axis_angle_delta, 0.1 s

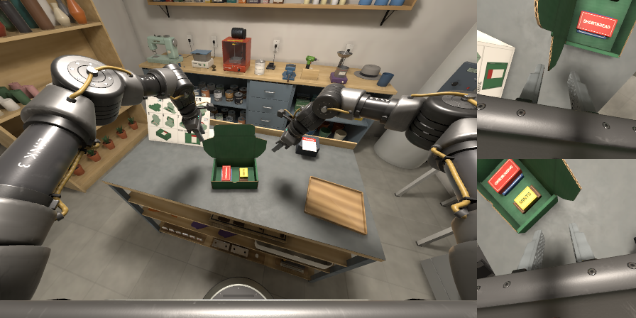R 657 -171 221, 28 36 -89, 86 -51 7, 37. L 716 170 234, 14 -17 -98, -99 -2 -14, 36. Base. Head 0 47. Camera 129 -1 701, 68 0 -73, 0 -100 0

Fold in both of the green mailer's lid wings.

right position: 3.9 0.2 -1.0; rotation: 0.00 -0.11 0.99 17.6
left position: 0.1 0.1 -0.1; rotation: -0.57 0.82 0.01 0.1
base: 0.0 0.0 0.0
